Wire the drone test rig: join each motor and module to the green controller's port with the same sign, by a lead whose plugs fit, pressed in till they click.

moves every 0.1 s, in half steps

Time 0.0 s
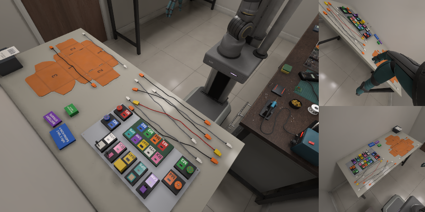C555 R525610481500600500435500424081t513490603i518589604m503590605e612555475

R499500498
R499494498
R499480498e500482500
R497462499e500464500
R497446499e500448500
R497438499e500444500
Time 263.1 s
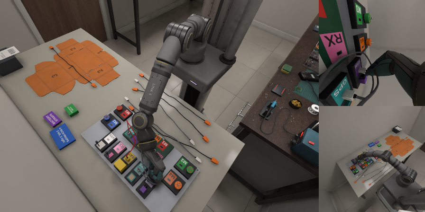C555 R500661280469573439581486443000t512535606i513547606m505536563e520584380

R494524502497496497500t501517494i503483494m500500498
R494526502496496495500t503525490i505475489m500500497
R493530505498494494500t505526489i505473487
R494530502m500500497
hold
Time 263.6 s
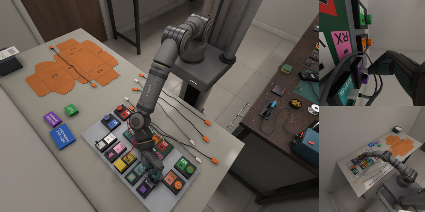C555 R500662280473572435582482446000t509540604i513547606m505538560e518587380

Rm500500497
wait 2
R496528502m500500497
R495528504
hold
R496526502m500500498
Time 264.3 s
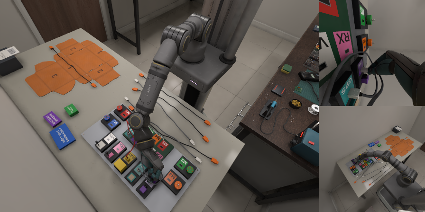C555 R500662281474571435582482446000t509540604i513547607m505539557e517588381

R498512501m500500498
R498500501t506522490
R498496501503500501500t506514494i504480491m500499500
Rt504498499i501494497m500500501
Rt504487501i500504499m500499503
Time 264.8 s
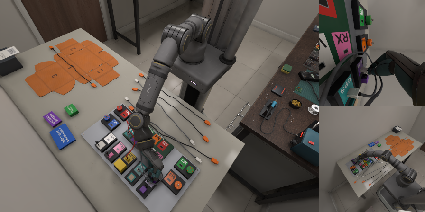C555 R500662281473572436582483446000t509539604i513547606m505539557e518586381

Rt504485500i499507499
Rt505486500i499508499m500499503
Rt502493500m500500502
Rt500498500i499505500
R501498502t499501501i499501501m500500501
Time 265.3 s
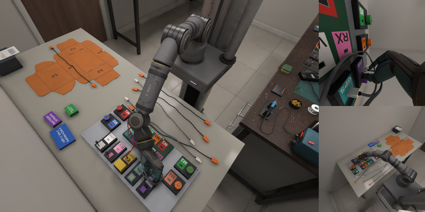C555 R499662281473572436582483446009t513524604i513554605m505538561e518586381

R502494504t499502500i500499501m500499501
R503490507
R504484514i500498500
R507478521m500499501
R512464534
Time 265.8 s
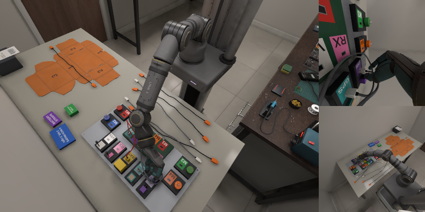C555 R500660283473572436582483446006t513526604i513553605m505537562e518583382

R517450549
R522436567499502503500
R524432577496506506500
R523436577496512511500
R519446575496518517500
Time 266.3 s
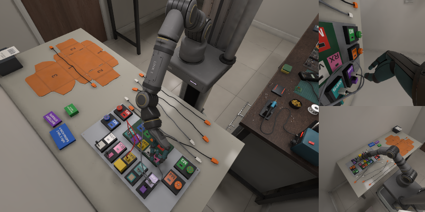C555 R504648295469570436581484444005t513526604i513553605m505536562e521565392

R514458568500522524500
R510468563504526529500
R504476559511528530500
R501480558517530530500
R498482562528530529500
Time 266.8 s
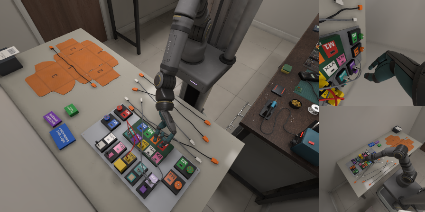C555 R506640309445564446571502429005t513526604i513553605m505536562e532551401

R496484565538528527500
R493488564549526522500
R488492564555524516500
R485496561559520510500
R482498560561518506500i500499500
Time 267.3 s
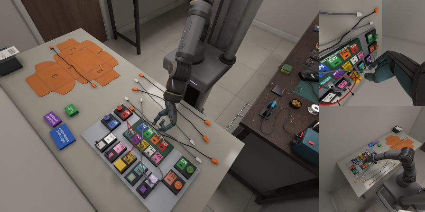C555 R504639324428566479555536425005t513526604i513553605m505536562e541546408

R477502558563512499500
R475506559564508492500
R473510559563502479500
R474512561562498471500
R473516559557492460500
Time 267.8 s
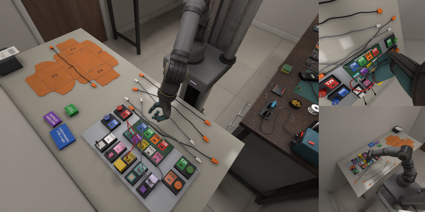C555 R500640337433573514556562445005t513526604i513552605m505536562e535548406

R471518558554488455500
R468522557549486448500
R468524557546484445500
R468528557542484440500
R467532556537484440500
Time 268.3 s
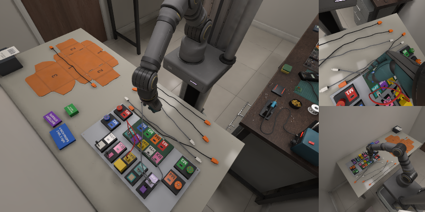C555 R494645350459583537582552474005t513526604i513552605m505536562e521558399

R467538554534484437500
R467542554532484438500
R467550554529484437500
R469556550527484441500
R473560542522486449500
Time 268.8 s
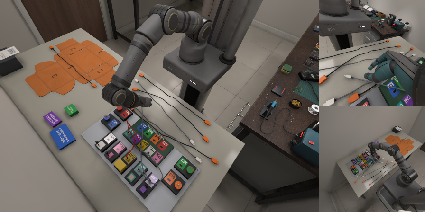C555 R489654361493584554599513493005t513526604i513552605m505536562e505579394

R479560533516488461500
R485552522510492474500
R493542514
R496526506504498494500
R499514503
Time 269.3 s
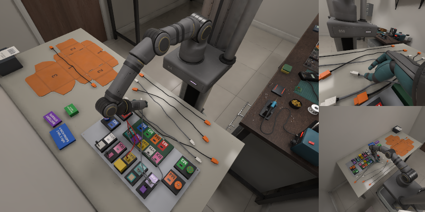C555 R486665366505580560600494499005t513526604i513552605m505536562e501597391

hold
R500502500
hold
hold
R496498506
R493498514503500501500
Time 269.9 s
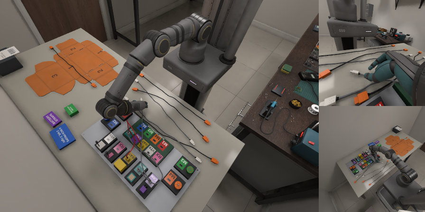C555 R486665366506579560600494499005t513526604i513552605m505536562e501598391

R487498525507500501500
R486500532513500501500
R484506538517498499500
R485510535518498501500
R488512527513498501500
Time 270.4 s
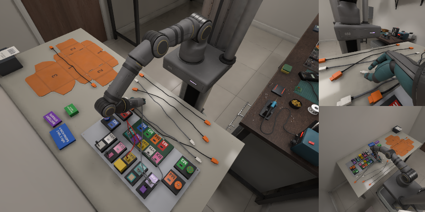C555 R483666373505573568600495499005t513526604i513552605m505536562e500600392

R492514517
R497514508
R499512503
R501510502
R501508502
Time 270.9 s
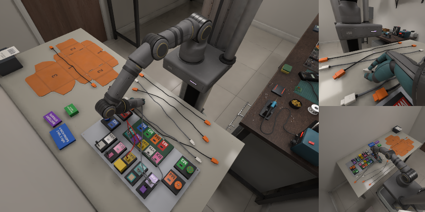C555 R482669375504572570600495499005t513526604i513552605m505536562e500602392

R503504503
R507504501i500501500
R510504502
R512504503
R512504503i499503501
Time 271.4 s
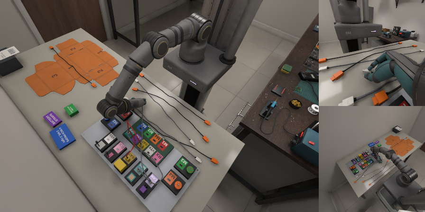C555 R484669375504572570600495499004t513526604i514550605m505536562e500601392

R511504504i498504501
R510506502i498503501
R510506502i499502500
R510506502
R510508502
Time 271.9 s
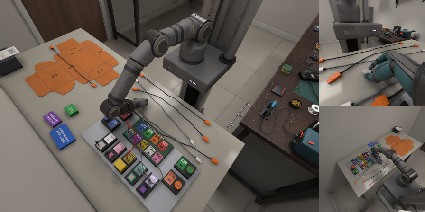C555 R486670375504572570600495499006t513527604i513554606m505536562e500599392

R508508503i500499500
R507508501
R507510501
R507512501i500499500
hold
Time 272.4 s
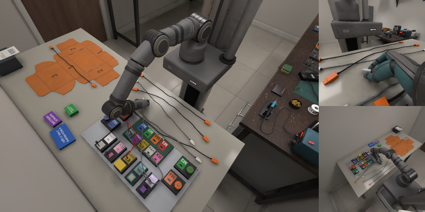C555 R488672376504572570600495499005t515526604i513552606m505536562e500599392

hold
hold
Rt496501500
Rt495501500
hold
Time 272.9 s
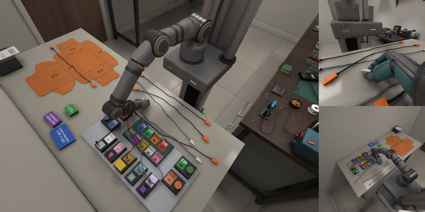C555 R488672375504572570600495499005t515526605i513551605m505536562e500599392

Rt494501500i499501500
hold
Rt493501500i499502500
hold
R499502503t492501500
R499496503t492501499
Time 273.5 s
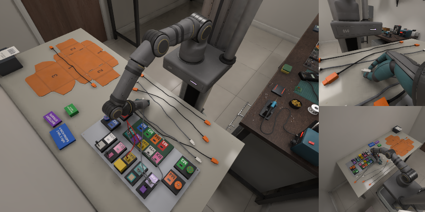C555 R488672376504572570600495499005t515527605i513553605m505536562e500599392

R499486503499502498500t491501499
R496478502499506498500i500499500
R492476501499508498500
R487480501t503499500
R487488499500504500500t505499500
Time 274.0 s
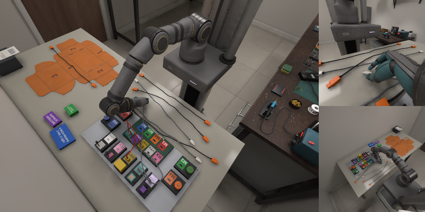C555 R487668376507572569600495496004t509527604i513552605m505536562e500596393

Rt505499500
R496502500
R497506499
R498510501
R498510501
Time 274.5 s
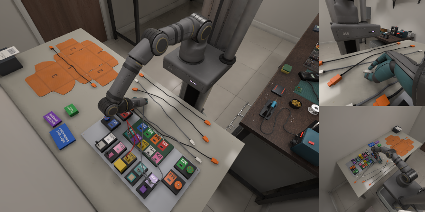C555 R486669375507572569600495495005t512527604i513552605m505536562e499598393

hold
R503502501
R507500501
R508502503i500501500
R507504501
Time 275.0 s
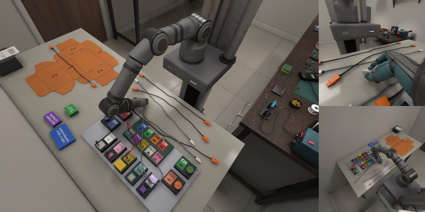C555 R487669376507572569600495495005t512527604i513552605m505536562e500598393

R505506502
R500508500
R494512501
R494516501
R501518502
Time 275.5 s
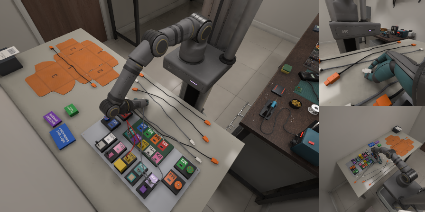C555 R487672376507572569600494495005t513527604i513553605m505536562e500599393

R510514502
hold
Rt498504499i500495499
Rt498511497i501490497m500500498
Rt498517494i502485494m500500497
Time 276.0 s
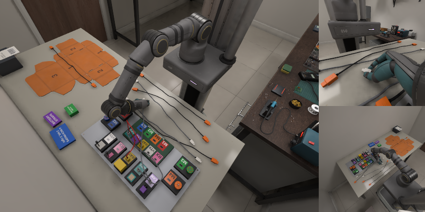C555 R488672376507572569600495495002t516528604i513549605m505536561e500599392

hold
Rt499515495m500500497
hold
Rm500500497
hold
hold
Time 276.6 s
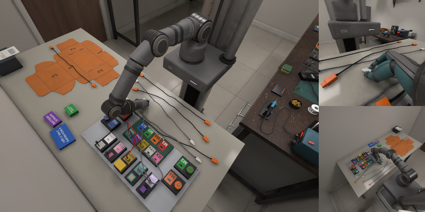C555 R488672376507572569600494495001t516529604i513549604m505537557e500599392

R499498503498500505500m500500497
R498488501496502511500
R499470498491504524500e512424503
R500452491485506535500t499512496i502488496m500501498
R505440482479508548500t499507498i501493498
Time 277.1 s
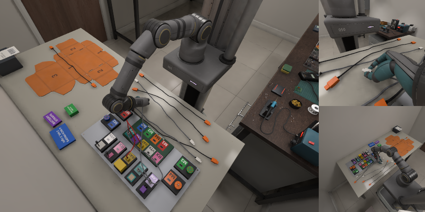C555 R488667375498576565599509493002t515529604i513550605m505537553e501589393

R506440478475510559500t499505499i501495499
R508446473471510563500i501494498
R507452471470510566500
R507460466467510564500t500507498i501493498
R506464465464512563500
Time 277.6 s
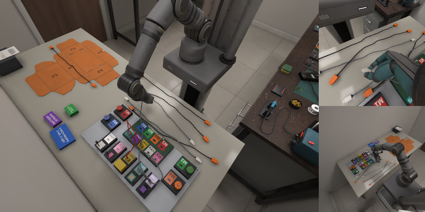C555 R488657368466580550585549480003t514528604i513550605m505538553e514563399

R505470461459510561500
R505472461456510558500
R505476456452508556500
R504478455450508550500
R502482454445504544500
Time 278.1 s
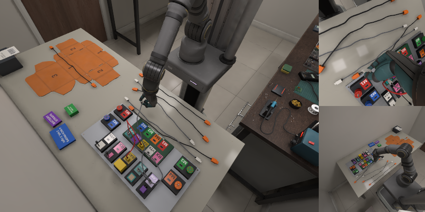C555 R488652359436572528557568454003t514528604i513550605m505538553e529549406

R502484454442502536500
R502488454439498526500
R502490454438494518500
R499494452437488510500
R497496453439484505500t501509497i501491497
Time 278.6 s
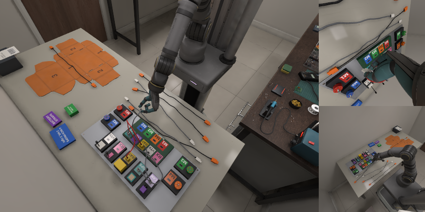C555 R488650348425566495549551429003t514528604i513550605m505538553e536545411

R493498453440482498500t501508498i501492498
R492500451441478490500t501510497i501491497
R490504448446474482500t501511496i502489496
R490510448454472474500t501513496i503487495
R490516446464468468500t501514495i503485494
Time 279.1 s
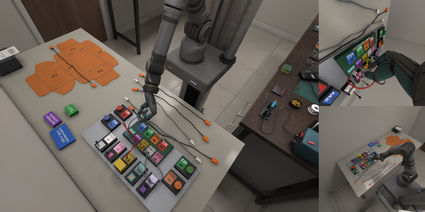C555 R487650336435564459564516425002t516529604i514550605m505538553e525549411

R485522445472468466500t500516494i502484493
R482534443481472471500
R479544442489480479500t500513495i502487495
R481548451494488487500t500511496i502489496
R484542463499494494500t499506498i501494498
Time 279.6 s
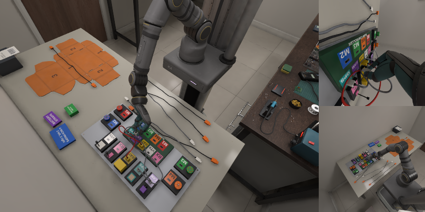C555 R484658324455568442576496435002t516529604i513549605m505538553e510561406

R489530479
R493516490500498500500i501493498
R496508495
R497502499
hold
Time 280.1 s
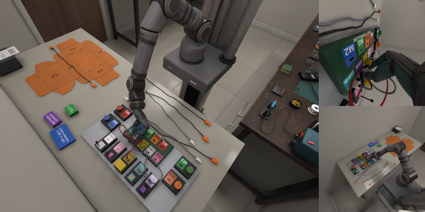C555 R483662322456568442577496436002t515529604i513550605m505538553e507566403

hold
hold
R498502501507498497500
R496504500514494496500
R496506500514494496500
R496508500
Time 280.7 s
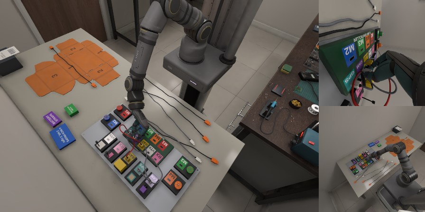C555 R483662322458572445578498438002t515529604i513550605m505538553e508566403

R498508501
R498508501499502498500t500507498i501491497
R497510499498504496500t501508498i502490497
R497510499496504495500t501510497i502488496
Rt501509498i502490497
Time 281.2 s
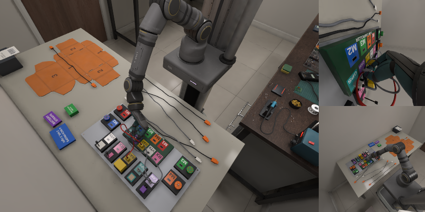C555 R482664322459573445578497437002t515529604i513550605m505538553e507567402

Rt501511497i502489496
R499504498499502498500t501512496i502487495
Rt501514495i502485494
Rt502516494i503484493
hold
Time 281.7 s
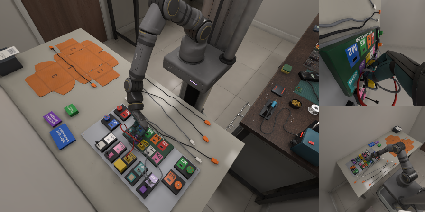C555 R482664322459573445577495436002t515529604i513549605m505538553e507567402

hold
R498508501498502501500t503521491i503479490
R496512502494504501500t503522490i503477489
R495514504492506497500t503523490
R493514505491506493500
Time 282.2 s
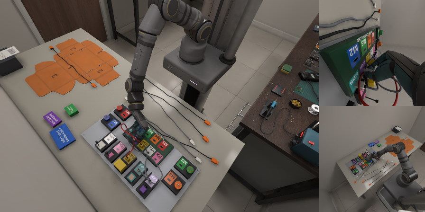C555 R482664322458571444576494435001t515530604i514549605m505538553e506568403

R493512503492504491500
R493512503494502492500
hold
R496512500
R497512497503500503500
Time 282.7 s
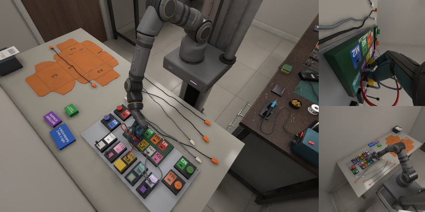C555 R482665323460570441575487435001t514531604i513550605m505538553e504569403

R498512496507500506500
R498510496508500508500t505521491
hold
R496512500499502498500
R494512502496502495500
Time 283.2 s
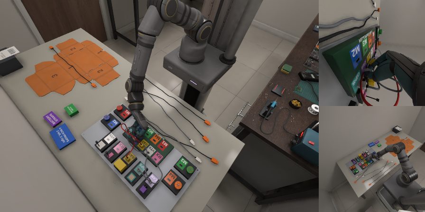C555 R482665322458570443575491434001t515530604i513550605m505538553e505569403

hold
hold
R496512500503500501500
R497512497505500502500
hold
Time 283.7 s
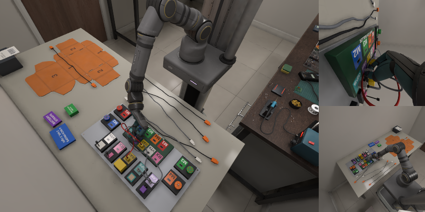C555 R482665322459570442575489434001t515530604i513550605m505538553e504569403

Rt501523489i505476488
R497510499503500501500
hold
hold
R494510501503494503500t503524488i506473486
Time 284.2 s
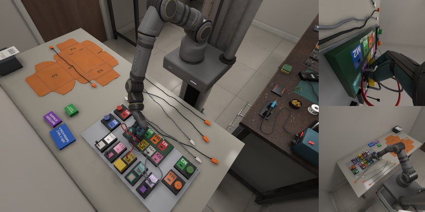C555 R482666322459570442575490434000t513531603i513550605m505538553e505569403

R492512501506490504500t503526487i506471485
R491514500507490506500
R491516500509494505500
R493516499
R494516501505500502500
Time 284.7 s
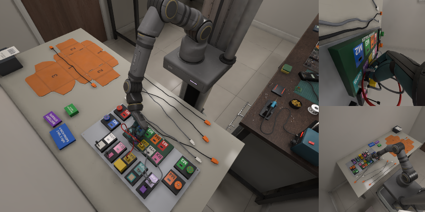C555 R482666322460571443579495438000t512532603i513551606m505538553e505569402

hold
R492514501499502498500
hold
R492514501502500499500
hold
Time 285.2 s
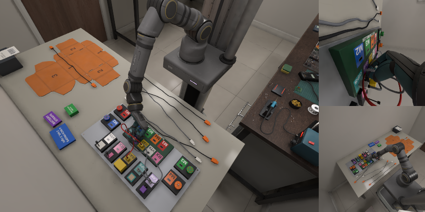C555 R482666322460571442578494438000t511532603i513551606m505538553e505570402

hold
hold
R496510500
R499504498503502501500
R501502497
